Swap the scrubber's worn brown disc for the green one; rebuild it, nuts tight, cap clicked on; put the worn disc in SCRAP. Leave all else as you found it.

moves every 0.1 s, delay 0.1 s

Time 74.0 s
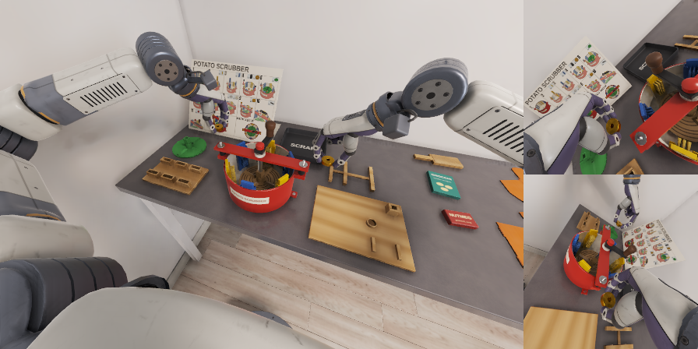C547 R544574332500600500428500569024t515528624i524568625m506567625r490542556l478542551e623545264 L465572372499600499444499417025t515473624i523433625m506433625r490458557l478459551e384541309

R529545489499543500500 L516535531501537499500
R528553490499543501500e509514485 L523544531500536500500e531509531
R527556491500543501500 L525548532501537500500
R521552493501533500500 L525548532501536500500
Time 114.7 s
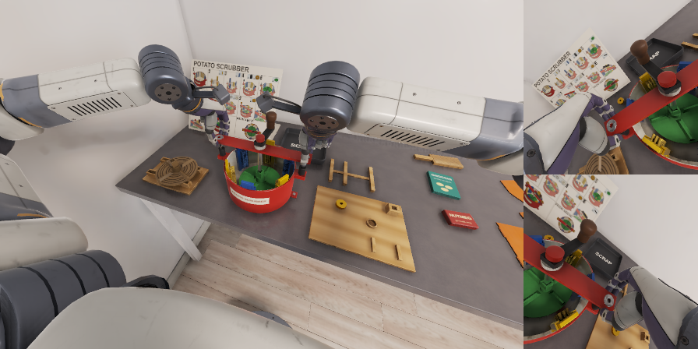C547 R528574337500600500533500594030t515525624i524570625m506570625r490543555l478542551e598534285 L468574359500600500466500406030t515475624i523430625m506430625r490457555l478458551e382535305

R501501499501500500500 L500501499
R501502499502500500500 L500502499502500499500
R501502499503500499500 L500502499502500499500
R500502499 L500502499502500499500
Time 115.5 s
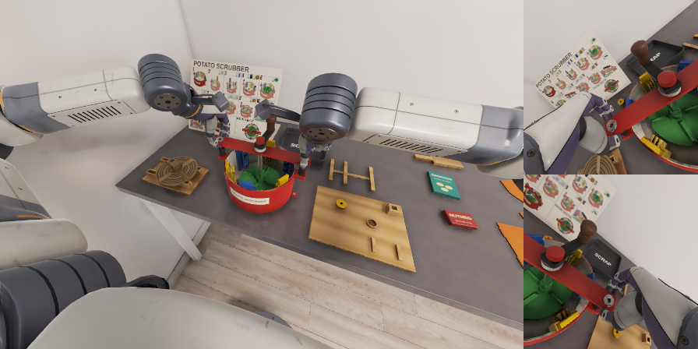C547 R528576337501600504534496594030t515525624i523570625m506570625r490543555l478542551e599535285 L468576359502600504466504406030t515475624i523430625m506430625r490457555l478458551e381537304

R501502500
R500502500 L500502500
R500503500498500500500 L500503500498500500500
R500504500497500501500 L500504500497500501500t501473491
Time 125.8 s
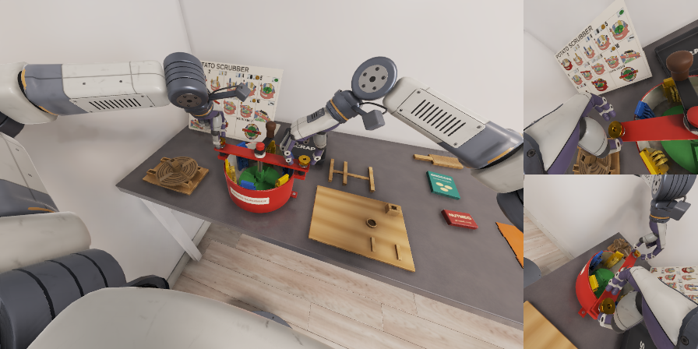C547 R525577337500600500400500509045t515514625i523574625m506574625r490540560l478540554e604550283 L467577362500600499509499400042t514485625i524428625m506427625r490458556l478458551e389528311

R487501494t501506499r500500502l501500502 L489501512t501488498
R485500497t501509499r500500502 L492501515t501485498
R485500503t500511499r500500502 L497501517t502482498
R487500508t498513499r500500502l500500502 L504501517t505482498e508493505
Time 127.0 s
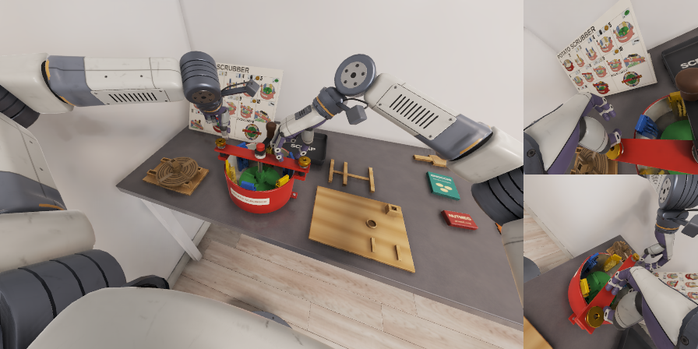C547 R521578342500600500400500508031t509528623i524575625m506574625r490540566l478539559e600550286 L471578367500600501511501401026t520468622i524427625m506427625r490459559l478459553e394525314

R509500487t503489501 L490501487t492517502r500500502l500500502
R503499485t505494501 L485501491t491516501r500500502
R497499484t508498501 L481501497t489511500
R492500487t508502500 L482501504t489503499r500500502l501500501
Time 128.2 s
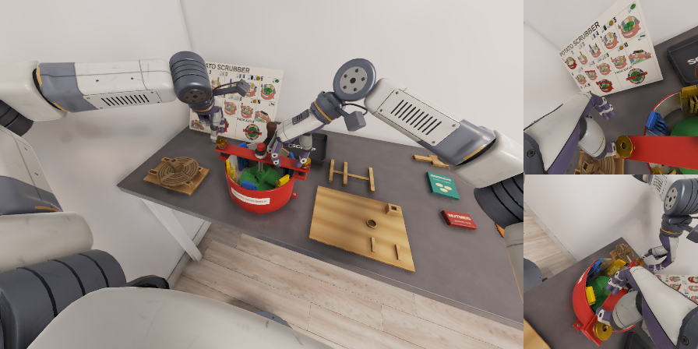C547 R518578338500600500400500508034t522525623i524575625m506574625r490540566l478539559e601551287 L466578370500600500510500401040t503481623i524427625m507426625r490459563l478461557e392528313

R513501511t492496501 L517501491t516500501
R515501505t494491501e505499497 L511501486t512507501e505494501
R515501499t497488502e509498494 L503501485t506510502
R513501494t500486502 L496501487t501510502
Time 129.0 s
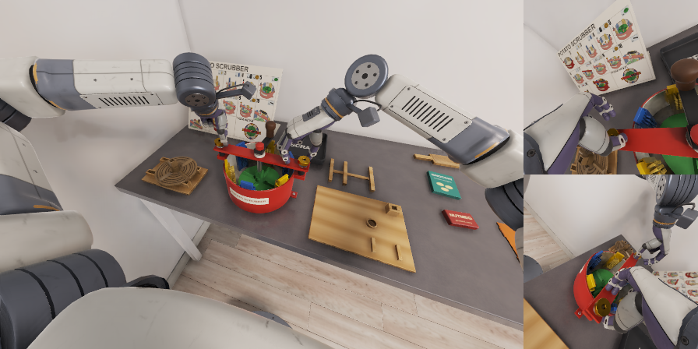C547 R524578338500600500400500507045t507514624i524575625m506574625r490540566l478539559e603550283 L469577363500600500511500401040t526482624i524427625m507426625r490459563l478461557e391526312

R488500490t508504500 L485500508t490498500
R486500497t504507500 L489500513t488492500
R486501503t501508499 L496501516t490487499
R489501508t498508499 L504501516t495483499
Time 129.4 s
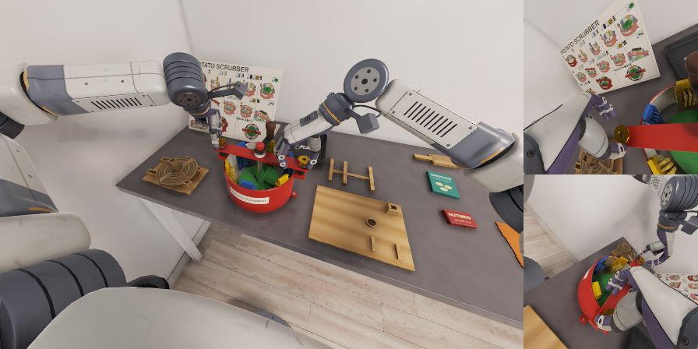C547 R521577334500600500400500507047t520512625i524575625m506574625r490540566l478539559e604550284 L464577365500600500511500401052t515493625i524427625m507426625r490459563l478461557e388528311

R493501513t496508499 L510500513t501484499
R497500516t493507500 L514500508t506487499
R503501518t490505500 L517500503t509491500e513490508
R509501517t488500500 L517501498t511497500
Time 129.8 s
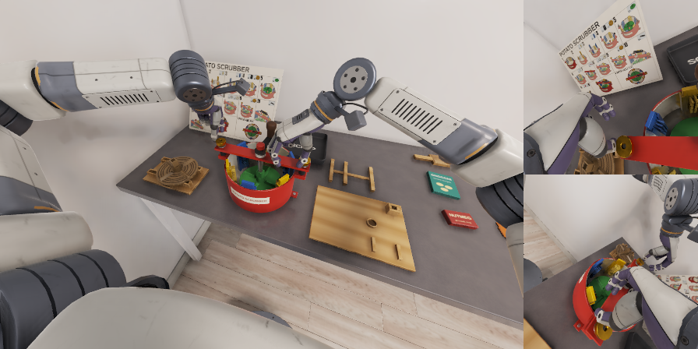C547 R518577338500600500400500508035t523524624i524575625m506574625r490540566l478539559e600550287 L467577370500600500511500401031t506473622i524427625m507426625r490459563l478461557e393526314

R514502513t489496500 L515501493t511503501
R516502506t491491501 L510501489t510508502
R516502499t495489501 L504501486t507512503
R514501493t499487502 L497501486t503515503
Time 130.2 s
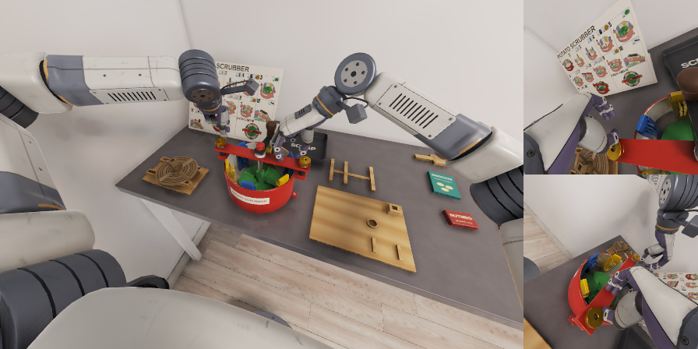C547 R520577341500600500400500507030t511529623i524575625m506574625r490540566l478539559e599550286 L471577367500600500511500401025t517467621i524427625m507426625r490459563l478461557e394525314

R510501488t503488502e512499492 L491501487t499516503
R505500487t507492501 L489501491t494516502
Rt509497501 L491501495t491512501
R499499497t509501500 Lt490507500
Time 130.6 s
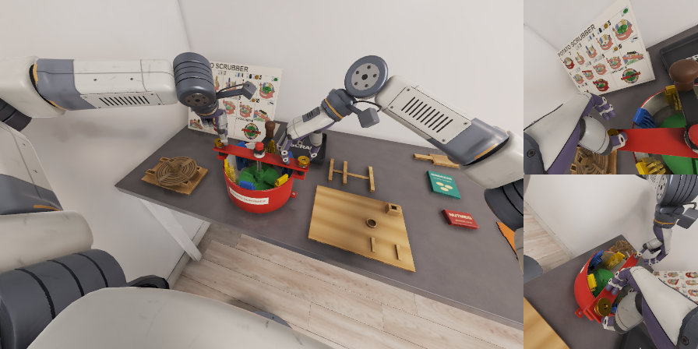C547 R524578338500600500400500507047t509512624i524575625m506574625r490540566l478539559e603550284 L468577363500600500511500401043t524484625i524427625m507426625r490459563l478461557e391526312

Rt507505500 Lt490500500
Rt506507500 Lt492496500
Rt505509500 Lt494493500
Rt504511500 Lt496491499
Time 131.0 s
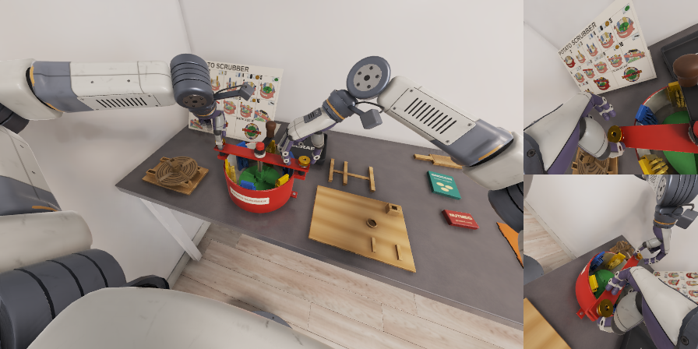C547 R525578338500600500400500507048t514511625i524575625m506574625r490540566l478539559e604550283 L468578363500600500511500401049t515490625i524427625m507426625r490459563l478461557e391526312

Rt504511499 Lt497489499
Rt504512499 Lt498488499
Rt503513499 Lt498487499
Rt503514499 Lt499486498
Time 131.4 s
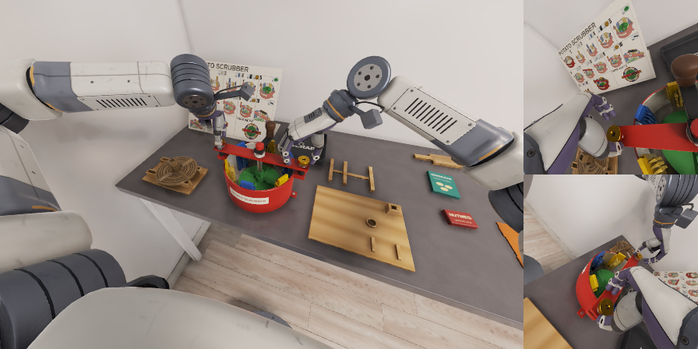C547 R525578338500600500400500507046t516513625i524575625m506574625r490540566l478539559e603550283 L468578363500600500511500401046t513488625i524427625m507426625r490459563l478461557e390526312

Rt502514498 Lt500485498
Rt502515498 Lt500484498
Rt502516498 Lt500484498
R495500499t502516498 L497499503t501483497
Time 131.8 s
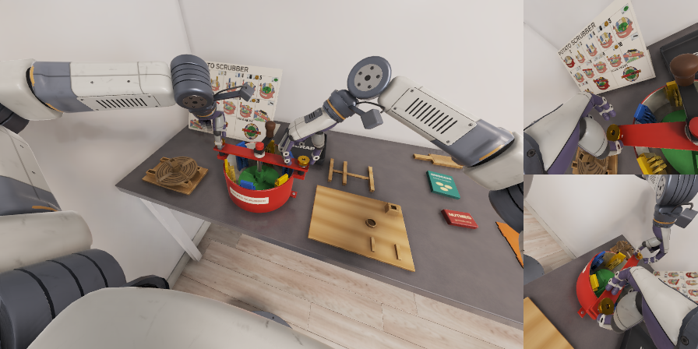C547 R525578338500600500400500507044t516515625i524575625m506574625r490540566l478539559e603550284 L468578363500600500511500401044t513486625i524427625m507426625r490459563l478461557e390526312

R493500495t502517498 L492500505t501482497
R490500491 L487500507t501481497
R487500491t502518497 L485500511t500480496
R484500496t500518497 L488500515t501478496
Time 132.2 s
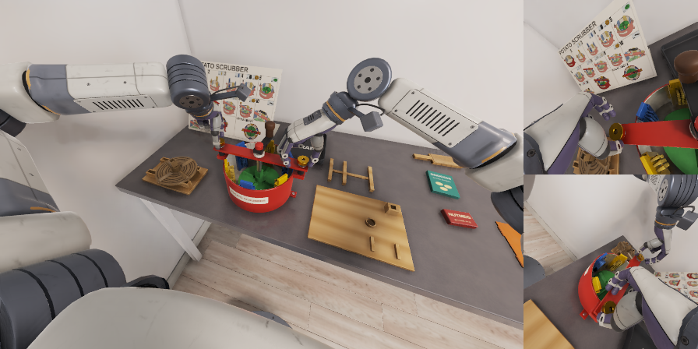C546 R524578335500600500400500507041t518518625i524575625m506574625r490540566l478539559e604550284 L465578363499600500511500401044t513486624i524427625m507426625r490459563l478461557e389528312

R484501503t497514497 L495500518
R488501508t496504499 L504500517t507485497
R494501511t497493501 L511500511t505496499
R497500512t498488502 L513499506t501510503r500501501l501500501e512491508
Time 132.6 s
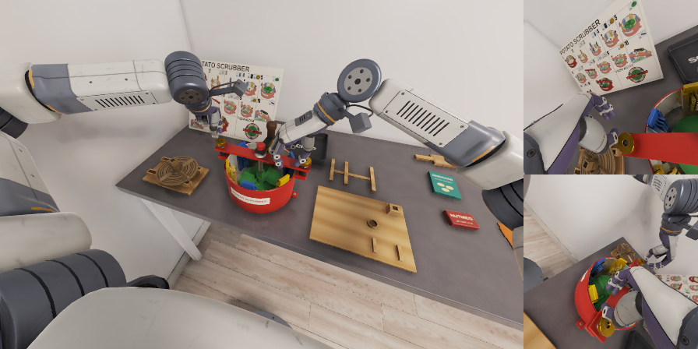C547 R519578335500600500400500507026t517533622i524575625m506574625r490540566l478539559e602550284 L465578368500600500511500401023t515464621i524427625m507426625r490459563l478461557e389528311

R500500513t497485502 L513500502t499515504i500499501m500499501r500500502l500500502
R505501515t496485502 L513501500t498514503l500500502
R511502513t495484502 L513502494t500515502r500500502
R516502508t495483502 L510502489t501516502
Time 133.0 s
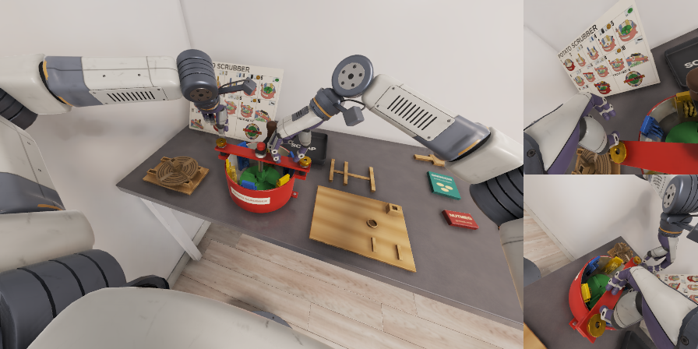C547 R519577341500600500400500507031t516528623i524575625m506574625r490540566l478539559e599550287 L470577369500600500511500401029t515470623i524426626m507425626r490459565l478461559e395525314

R518502500t497482502 L505502484t501518503
R516501493t501483501 L499502483t498520503
R510501488t503489500e512500492 L491502485t495520502
R504499486t504496500e512500492 L486502490t493514500
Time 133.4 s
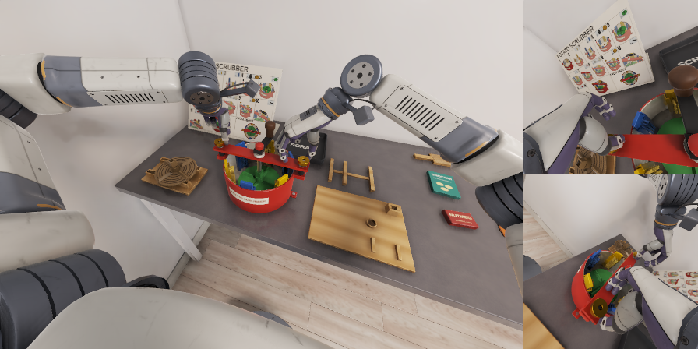C547 R524578340500600500400500507050t512509624i524575625m506574625r490540566l478539559e601551285 L470577364500600500511500401047t518487626i524426626m507425626r490460566l478461559e392525314

R499500486t503505500e509500494 L483501497t494505499
R496500487t502510500e506501496 L485501502t496499499
R492501490t502512500e501499499 L489501506t499493500
R488500494t502514499e497499502 L492500510t501490500
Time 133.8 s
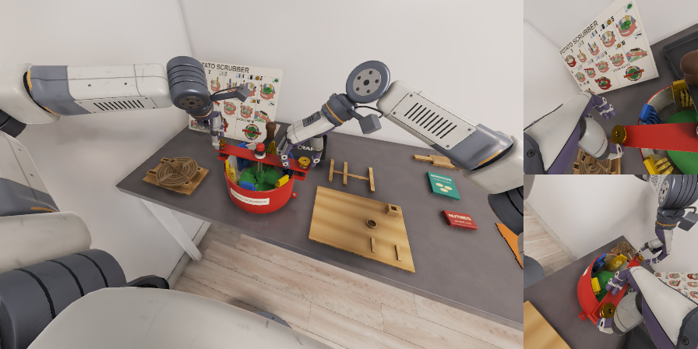C547 R524579335500600500400500507050t514509625i524575625m506574625r490540566l478539559e604552283 L465579364500600500511500401052t512492625i524426626m507425626r490460566l478461559e389528311

R485500500t501515499e494498504 L496500513t502489500
R485500506t499516499 L501501514t504487499
R489500513t497514498 L508501513t505485499
R495501517t494509498 L514500511t508484499
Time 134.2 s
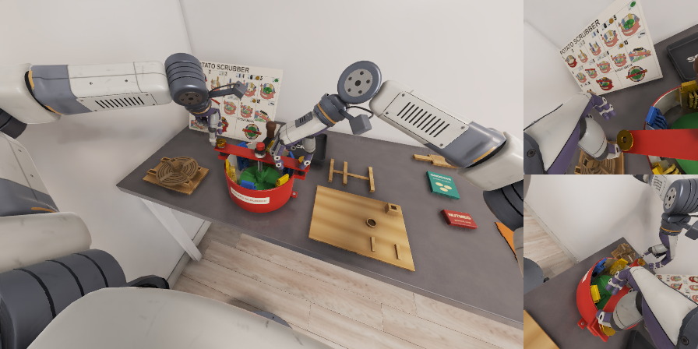C547 R519578335500600500400500507038t521521624i524575625m506574625r490540566l478539559e603550285 L464578368500600500511500401048t507489624i524426626m507425626r490460566l478461559e389528312

R502501518t493504499 L518500506t512486499
R507501515t494498500 L519500500t513492500
R511501510t496495501 L517500493t514500501
R513500506t498492502 L511501488t508505502
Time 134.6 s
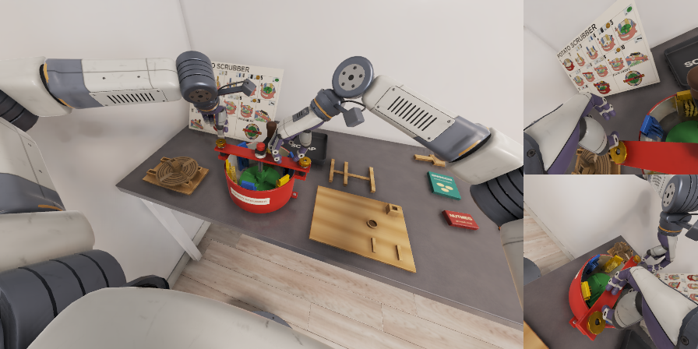C547 R519578340500600500400500507028t514531622i524575625m506574625r490540566l478539559e599550286 L469578369500600500510500401029t516470622i524426626m507425626r490460566l478461559e393526314

R514501500t499489502 L503501486t504508502
R513501495t501486502 L498500487t500509502
R510501489t503486502 L493500488t496510502e492500492
R506500485t507487502 L489500490t493510501
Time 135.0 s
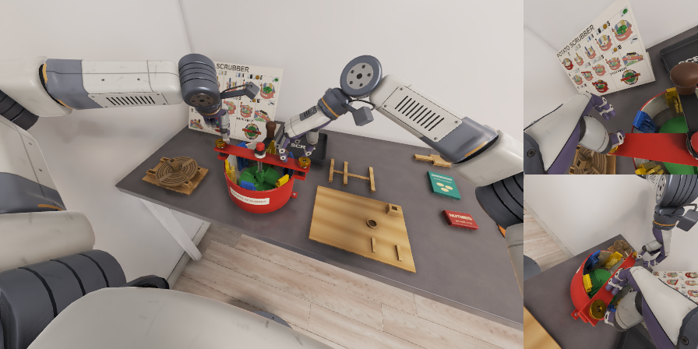C547 R523578341500600500400500507036t508523623i524575625m506574625r490540566l478539559e601551285 L471578365500600500511500401034t524474624i524426626m507425626r490460566l478461559e394526314

R500500482t509492502 L485500494t491509501
R494499483t510498501e507499495 L483500500t490506500
R489500488t507503500e503498498 L484501507t488501500
R487500494t504506500e498497501 L488501512t489496499
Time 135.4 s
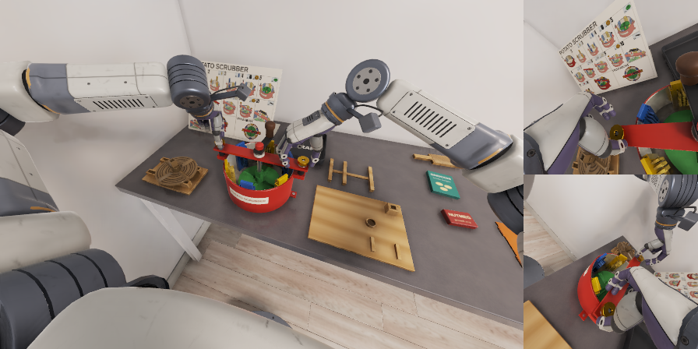C547 R523578335500600500400500507049t518510625i524575625m506574625r490540566l478539559e604551283 L465578364500600500511500401050t517491625i524426626m507425626r490460566l478461559e389528311

R487501501t502508500e493498505 L495501515t493491499
R488501506t499509499e490498507 L502500515t498489499
R491500511t496509499 L509500512t502490499
R495500514t494507499 L513500509t506491500
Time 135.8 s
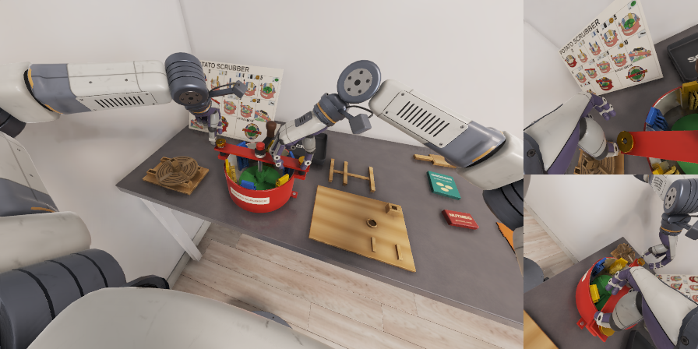C547 R519578336500600500400500507043t524516625i524575625m506574625r490540566l478539559e602550285 L465578369500600500511500401043t504484623i524426626m507425626r490460566l478461559e390527312

R501500517t490507499 L516500505t510492500
R507500518t488503500 L518501500t514496501
R512501513t488497500 L517501494t515501501
R516502507t491493501 L513501488t514507502
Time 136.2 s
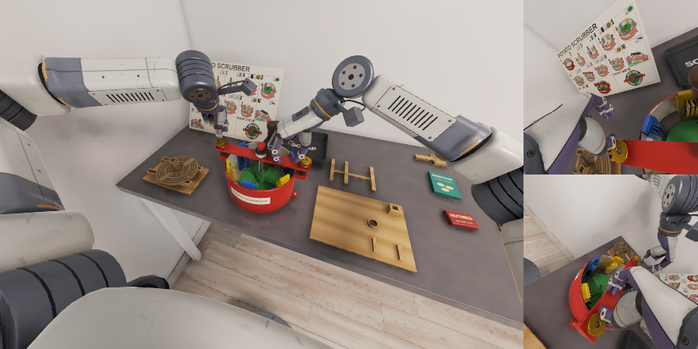C547 R519578340500600500400500507030t517529623i524575625m506574625r490540566l478539559e600550286 L469578369500600500510500401029t509469622i524426626m507425626r490460566l478461559e394526314

R516502500t494490501 L507502484t511512503
R515501495t498488501 L500501483t505514503
R513500489t502488501 L493500484t499513502
R511500487t506491501 L489499486t497508501
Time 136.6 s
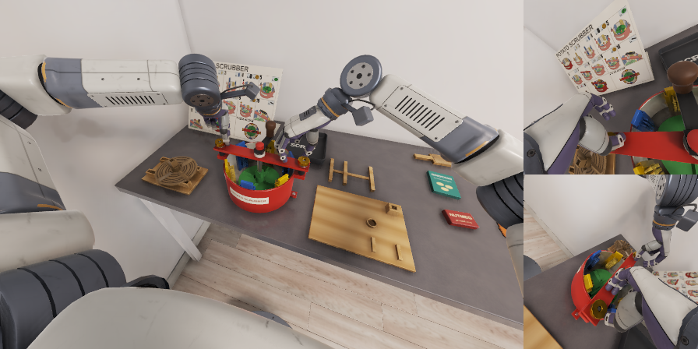C547 R523578341500600500400500507038t506521623i524575625m506574625r490540566l478539559e601550285 L471578364500600500511500401039t523479624i524426626m507425626r490460566l478461559e394525314

R507500490t508495501 L492500491t494504500
Rt508499501 L496500496t493501500
Rt505503500 Lt495497500
Rt502505500 Lt497496500l501500501
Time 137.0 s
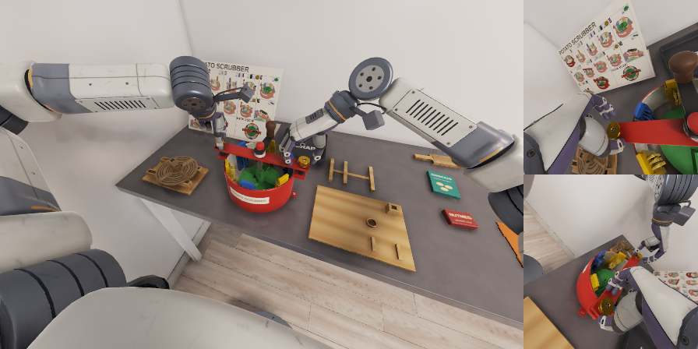C547 R526578338500600500400500507046t514513624i524575625m506574625r490540566l478539559e604551283 L468578361500600500511500401045t517485625i524426626m507425626r490460566l478461559e391527312

Rt501502500i500499500 Lt499497500i500502500m500502500
R503500499500501500500t500506500i499498500m500498500 L500499497500502500500t500494499i500504499m500503499
R508499499500504500500t501519497i499492499m500492498r500500498l501500498 L500499493500504500500t500484497i499508498m500508498r500500498l500500498e496498496
R510499500500505500500t502528494i499488498m499488497r500500497 L500499492500505500500t501475494i499512497m499511496r500500497
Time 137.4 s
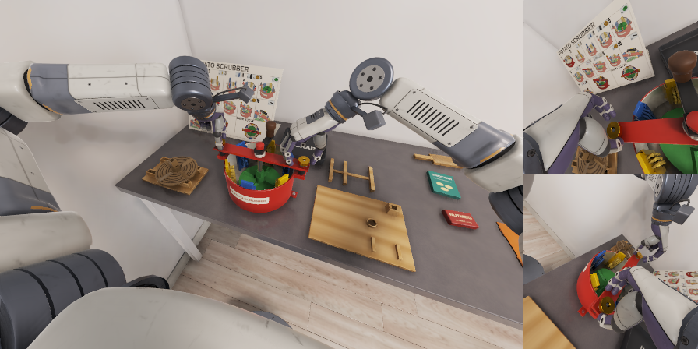C547 R527578337500600500400500509037t515519624i523572625m506571625r490540565l479539559e605551282 L468578360500600500509500400035t516479624i523430625m507429625r490460565l479461559e390527311

Rt503535489i499484496m499485495l501500497 Lt503466489i498516496m499515495l500500497
Rt503529489r500500497 L500500499t503469488i499514496m499512495r500500497l501500497
Rt503532487i498480494m500483494r500500497l500500498 Lt503468486i498519494m500517494r500500497
R499500500500508500500m500483494l500500498 L500500500499507500500t503467486i498519494l501499498
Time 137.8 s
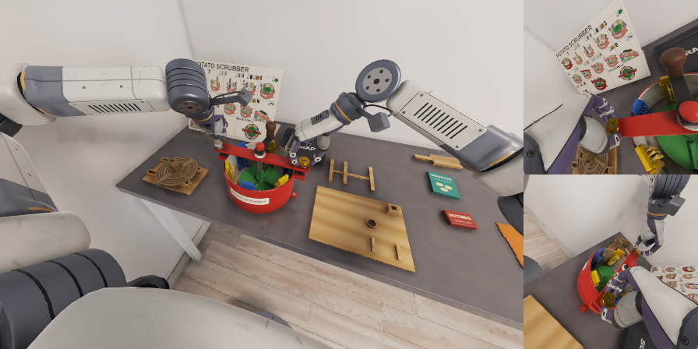C547 R529578338500600500401500512024t516528623i524568624m506567623r490540562l479539556e607552281 L468578359500600500506500400024t516472623i523433624m506433623r490460562l479461556e389527310

R499500500500519500500t503532486i497480494m500482494r500500497l500500498e511493491 L500500500499518500500i497520494m500517494r500500497l500500498
R500500500500528500500t503534485l500501498 L500500500500528500500l500500498
R500500500500531500500r500501497l500501498 L500500500500531499500r500499497l500500498
R501500500500531500500 L500500499500532499500
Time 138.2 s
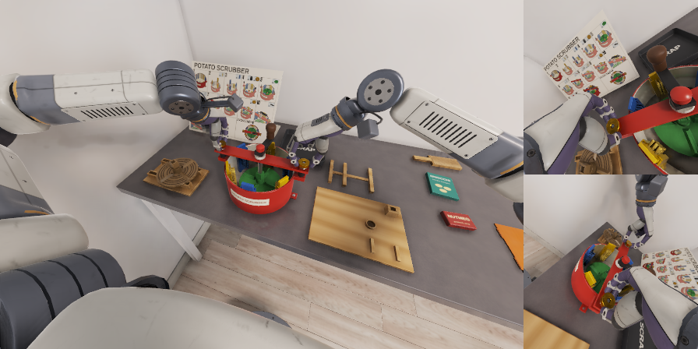C547 R529580338500600500407500537023t515527624i524566625m507565624r491540559l479540554e610551278 L468580359500600500480500402023t517472624i523434625m507434624r491460559l479460553e385531308

R501500500500531500500t505535485l500501498e509483490 L500500500500531500500
R501500500500531500500r499501499 L501500499500532500500r499499499l500499499
R500500500500532500500 L501500499500532500500
R500500500500527500500 L501500499500527500500
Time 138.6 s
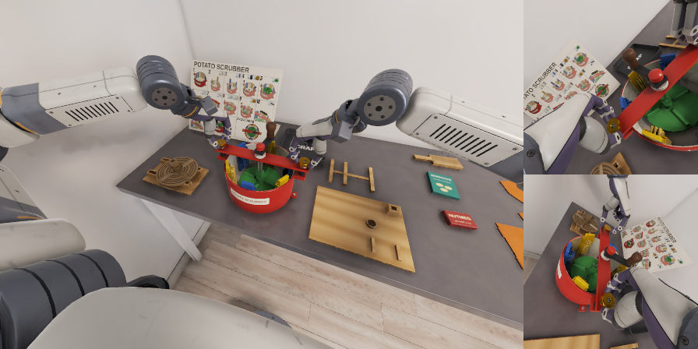C547 R529579337500600500430500571023t515527624i524566625m507565624r490541557l478541552e614544275 L468579359500600500442500418023t519472624i522433625m506435624r490459557l479459552e380537303

R501500500500498500500r500501499 L501500500500498500500t498466486r500499499l500499499
R501500500500487500500 L501500499
hold
hold
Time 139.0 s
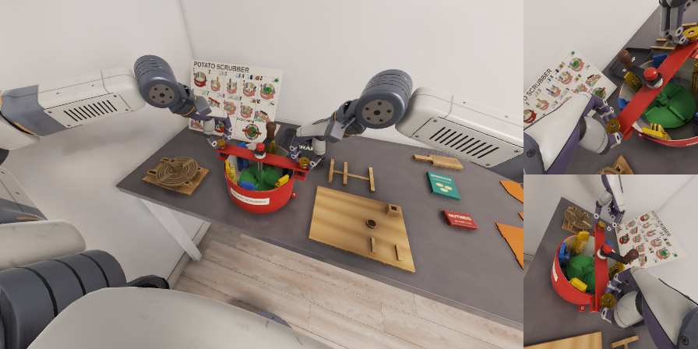C547 R529579338500600500433500574023t517527624i524566625m507565624r490542556l478541551e613543274 L468579359500600500440500420023t518473624i523434625m506435624r490458556l478458551e379538302

hold
L500500500500507500500t498466485m499514494r500499499
L500500500500513500500
L500500500500516500500
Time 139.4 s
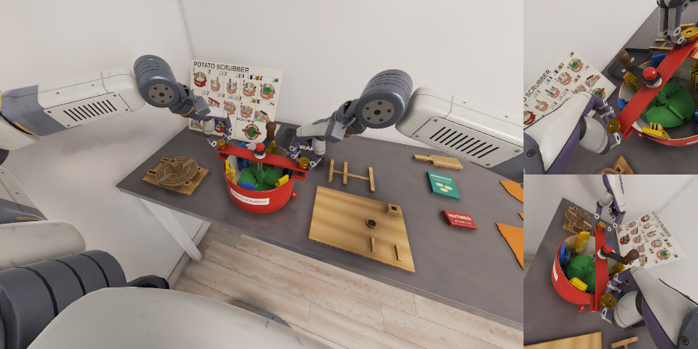C547 R529579338500600500432500574023t517527624i524566625m507565624r490542556l478541551e613543274 L468579359500600500434500425023t518473624i522434625m505436624r490457556l478458551e379539302

L500500500500514500500
L500500500500509500500
Lt495466485i499520493
hold
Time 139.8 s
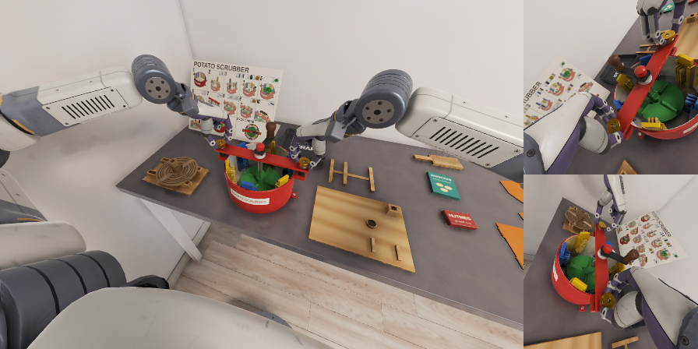C547 R529579337500600500432500574023t517527624i524566625m507565624r490542556l478541551e613543274 L468579359500600500425501434023t520472624i522434625m505436624r490457556l478458551e379539302

hold
R500500499500511500500 Lt496482494i499510497m500507497
R500500499500522500500 Lt501500500i499500500m500501500
R500500499500529500500 Lt500502500i499498500m500498500
